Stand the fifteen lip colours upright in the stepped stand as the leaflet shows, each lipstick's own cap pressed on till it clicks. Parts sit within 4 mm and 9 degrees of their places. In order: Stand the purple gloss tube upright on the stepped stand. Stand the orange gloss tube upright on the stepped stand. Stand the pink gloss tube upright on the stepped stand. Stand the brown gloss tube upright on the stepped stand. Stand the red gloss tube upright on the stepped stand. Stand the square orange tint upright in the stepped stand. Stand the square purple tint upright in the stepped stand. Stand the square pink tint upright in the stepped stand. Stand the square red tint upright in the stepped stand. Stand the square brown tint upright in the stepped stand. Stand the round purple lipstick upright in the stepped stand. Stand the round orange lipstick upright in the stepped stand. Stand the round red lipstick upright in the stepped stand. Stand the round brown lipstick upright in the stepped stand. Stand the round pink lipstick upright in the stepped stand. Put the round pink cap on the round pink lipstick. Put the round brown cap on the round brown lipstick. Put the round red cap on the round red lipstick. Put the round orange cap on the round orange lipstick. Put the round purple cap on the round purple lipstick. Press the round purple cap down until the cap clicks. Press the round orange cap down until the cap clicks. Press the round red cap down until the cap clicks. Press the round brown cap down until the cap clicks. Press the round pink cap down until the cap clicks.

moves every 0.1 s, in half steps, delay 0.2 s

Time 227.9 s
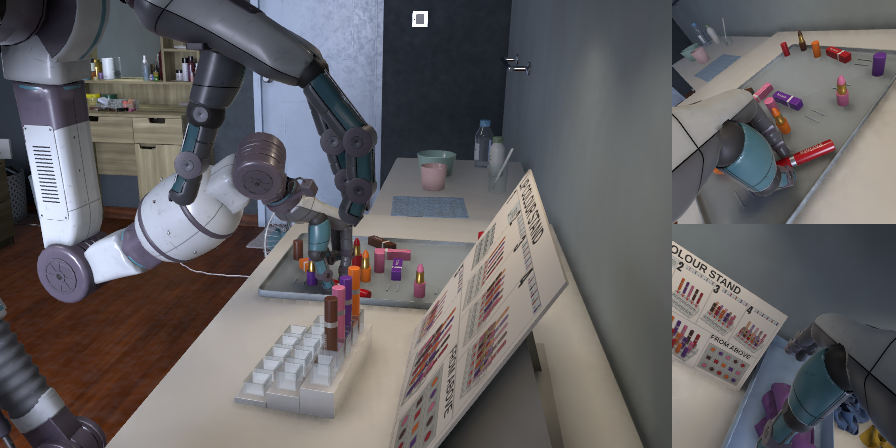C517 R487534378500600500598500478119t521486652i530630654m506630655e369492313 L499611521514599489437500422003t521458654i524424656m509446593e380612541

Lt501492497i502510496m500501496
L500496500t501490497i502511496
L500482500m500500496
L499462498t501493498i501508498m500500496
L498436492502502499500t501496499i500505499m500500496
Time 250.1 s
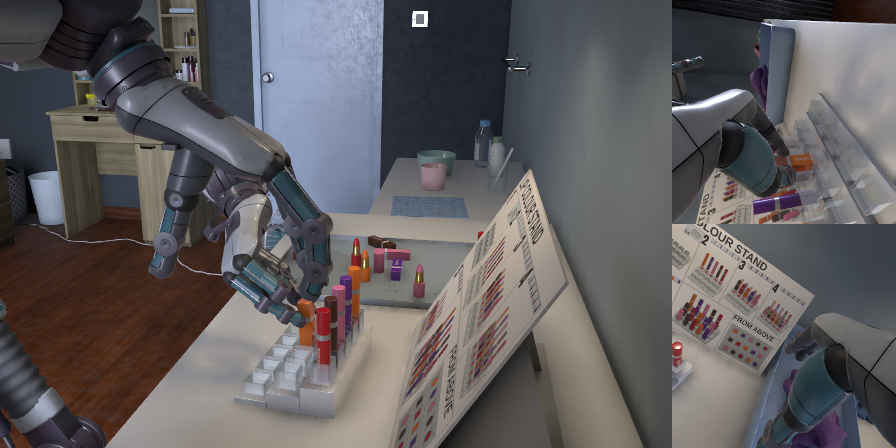C517 R478554387500600500598500478119t521486652i530630654m506630655e368497313 L488596452571566474531504595004t522459653i524425655m509444578e443569602

L502508499502500501500
hold
hold
hold
Lt500497499i500503499
Lt500499500i500501500
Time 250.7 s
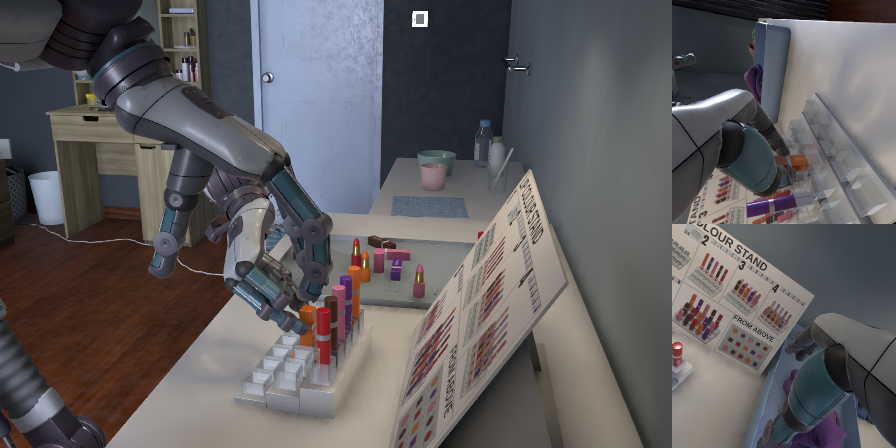C517 R478554387500600500598500478119t521486652i530630654m506630655e368497313 L488597452570567475531503595004t522459653i524425655m509444579e444569601

Lt500501500i500499500
hold
Lt500501500i500499500
Lt500501500i500499500
Lt500505500i499495500
Lt500508500i499493500m500502504
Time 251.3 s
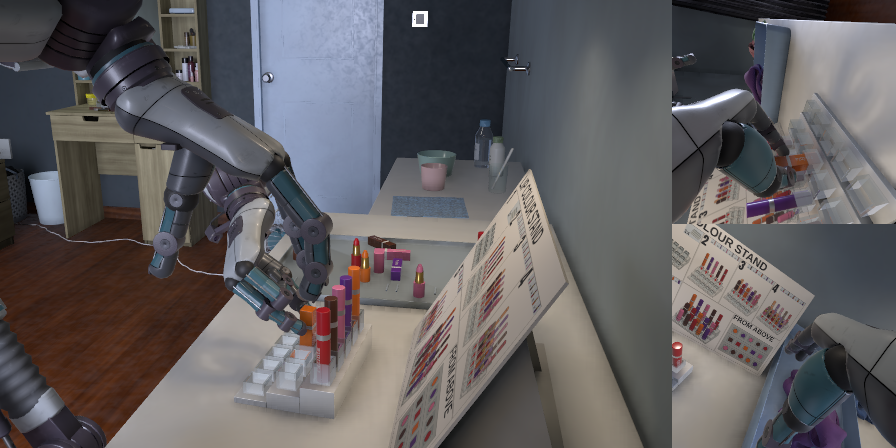C517 R478554387500600500598500478119t521486652i530630654m506630655e368497313 L488597452570567475531503595007t522460653i524423655m509444579e444569601

Lm500501504
Lm500502509
Lt500501500m500501509
Lm500500504
Lm500500503
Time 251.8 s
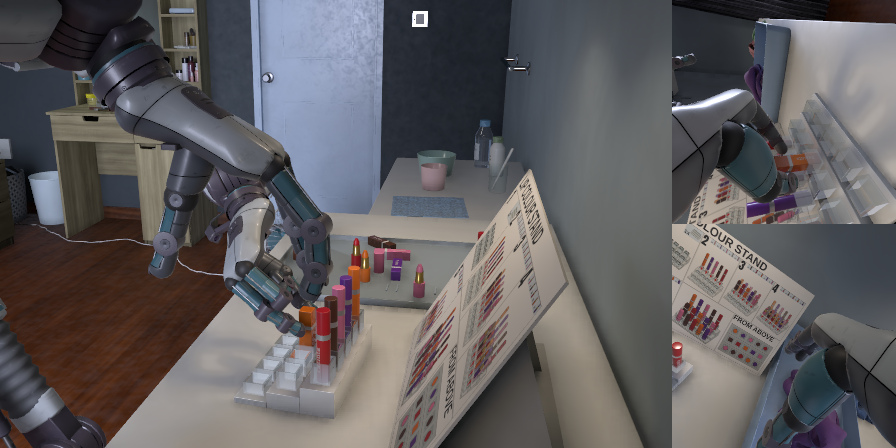C517 R478554387500600500598500478119t521486652i530630654m506630655e368497313 L488597452570567475531503595017t522468653i523416655m509446586e444569601

Lm500500503
L500502500m500500503
Lm499499502
hold
hold
hold
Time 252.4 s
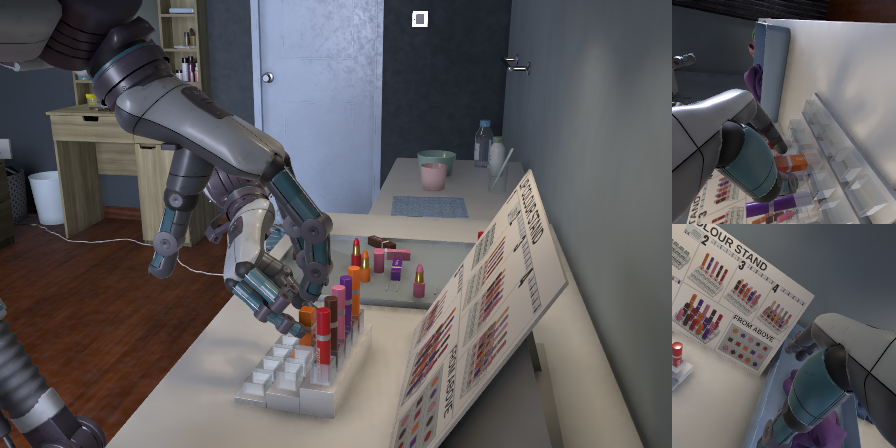C517 R478554387500600500598500478119t521486652i530630654m506630655e368497313 L488598452570567475531503595017t522468653i523416655m508446592e444569601

hold
L500492500
L500476500
L501456504502502501500
L506438513505504503500
L516438526510512505500
L526462544518524511500
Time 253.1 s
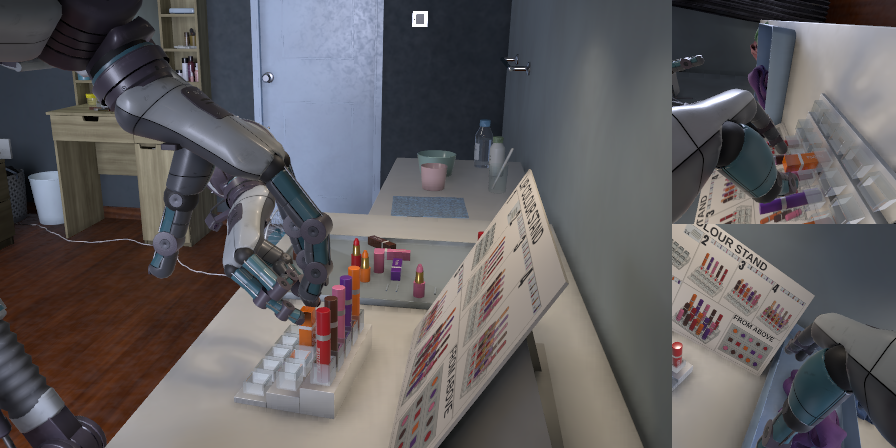C517 R478554387500600500598500478119t521486652i530630654m506630655e368497313 L488589453569568475532502595017t522468653i523416655m508446592e448565602

L535486561525534515500
L543498573528536517500
L547504582529538519500
L553510593531542520500
L557512602532544522500
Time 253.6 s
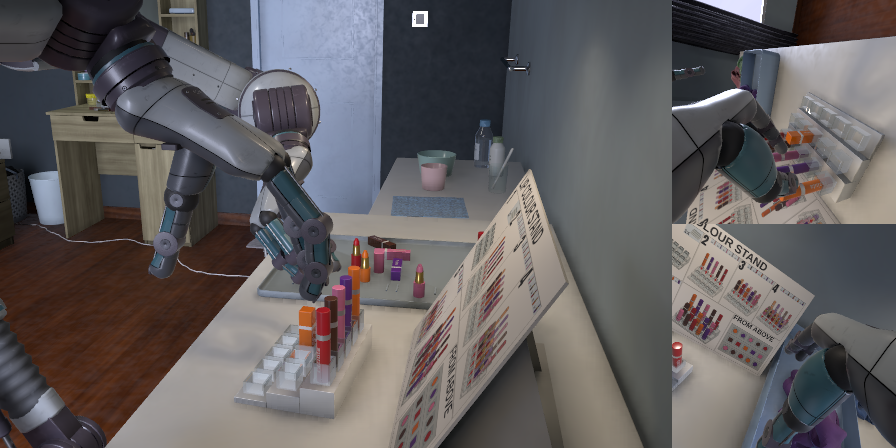C517 R478554387500600500598500478119t521486652i530630654m506630655e368497313 L496585469554580474557488581017t522468653i523415655m508446592e460538612

L559514608532542522500
L560514609533542521500
L562516611533540519500
L562516609535540519500
L559516606535542521500
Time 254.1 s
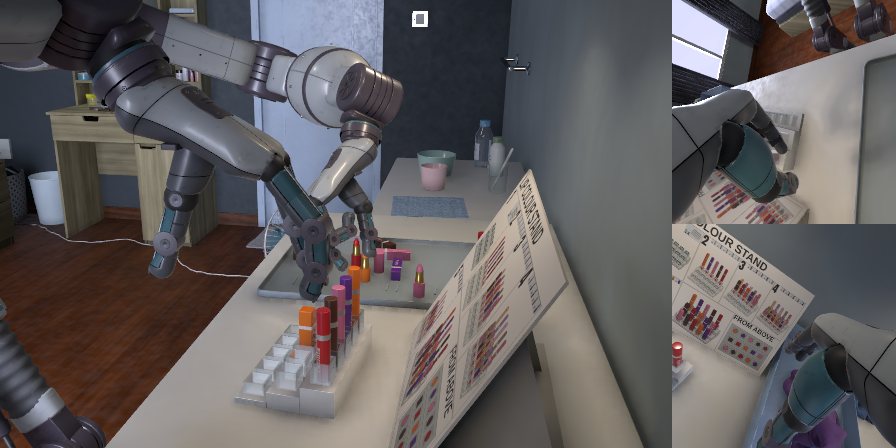C517 R478554387500600500598500478119t521486652i530630654m506630655e368497313 L510589497530593480585483550017t522468653i523415655m508446592e464527613

L555516600537544520500e545482453
L553516593537544518500e545482449
L547518582537544518500e546486445
L542522571537544518500e551480439
L534532559534538517500e549468441
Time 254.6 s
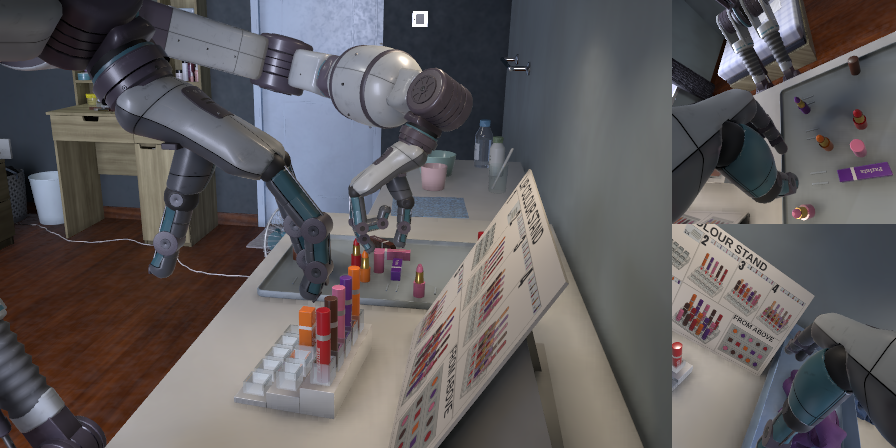C517 R478554387500600500598500478119t521486652i530630654m506630655e368496313 L522593523509600500599491509017t522468653i523415655m508446592e474524603

L525542541526528511500e541462450
L514552525518518505500e532470459
L508548512e519484473
L502534506e510498484
L501516502502500499500
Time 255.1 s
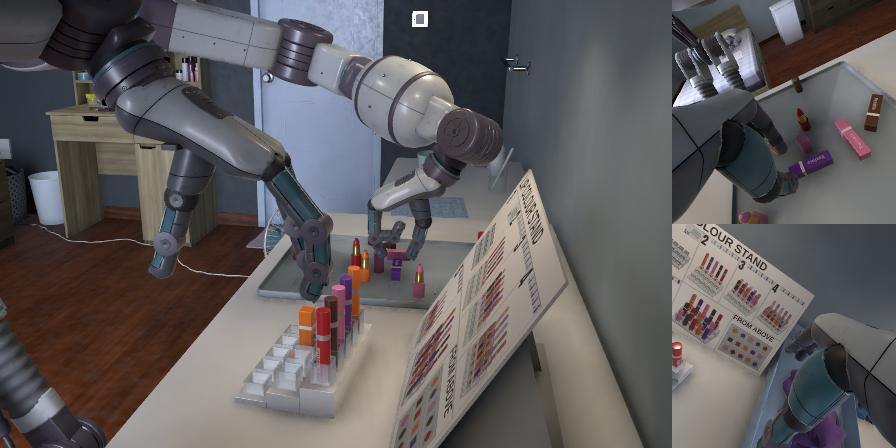C517 R478554387500600500598500478119t521486652i530630654m506630655e368497313 L527604534502599517599501486017t522468653i523415655m508446592e482517592

L500504500
hold
hold
L500502500
L500506500
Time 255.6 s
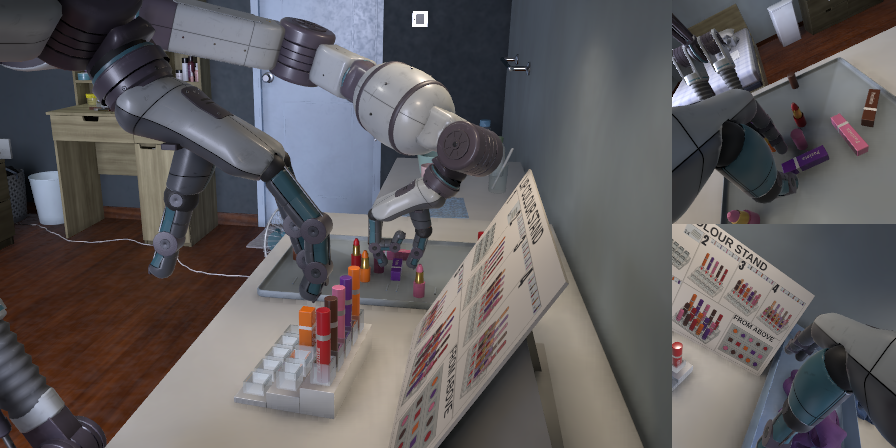C517 R478554387500600500598500478119t521486652i530630654m506630655e368497313 L527606534502598518599501486017t522468653i523415655m508446592e483517591

L498510501500502500500
L498512501
L500514500
L500512500
L500512500
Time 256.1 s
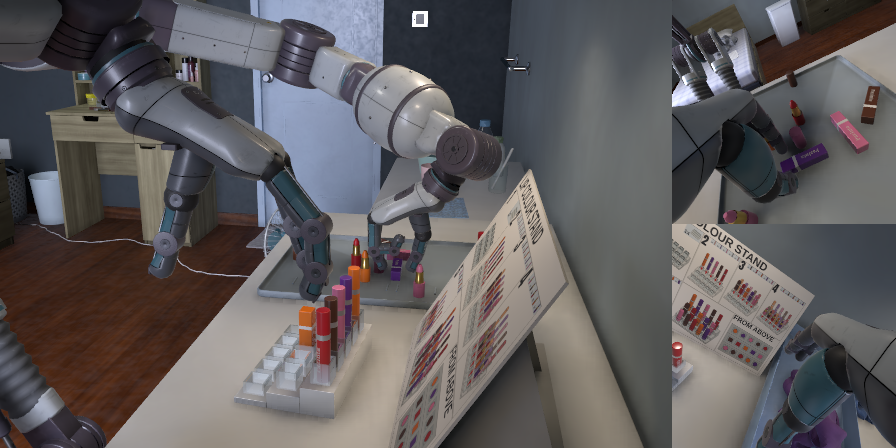C517 R478554387500600500598500478119t521486652i530630654m506630655e368497313 L527609534502598518599501485017t522468653i523415655m508446592e483518591

L500512500
L500512500
L500510500
hold
L500500500
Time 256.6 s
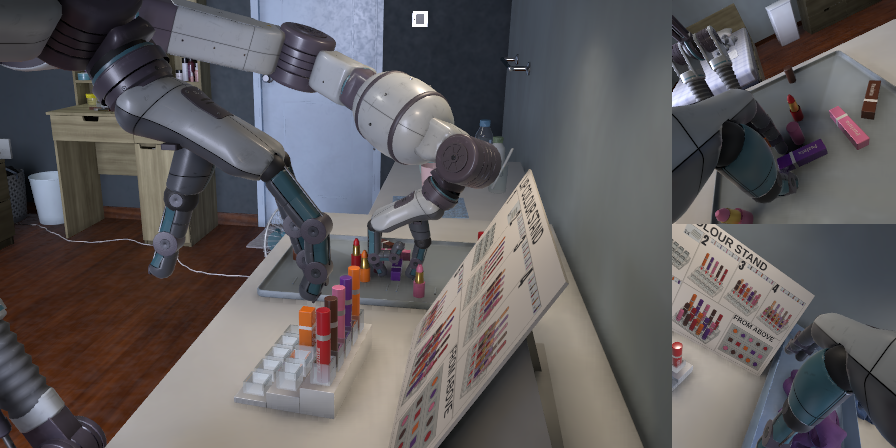C517 R478554387500600500598500478119t521486652i530630654m506630655e368496313 L527612534502598518599501485017t522468653i523415655m508446592e483520590

hold
hold
hold
hold
hold
